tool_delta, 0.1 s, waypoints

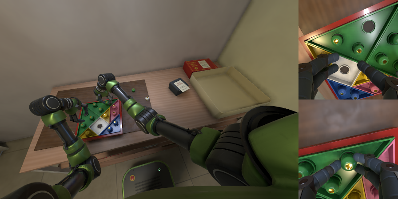R -321 664 468, 0 100 0, 100 0 7, 20, tips 0 -20 145, 12 17 146, -12 17 146. L -405 593 312, 0 100 0, 27 0 96, 33, tips 0 25 145, 12 -25 146, -12 -25 147. Base. Camera 714, 0 80 60, 100 0 0

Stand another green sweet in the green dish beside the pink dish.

R500500500500501501485t500500500i500500500m500500500 L500500500500500500499t500500500i500499500m500501500 B500499500
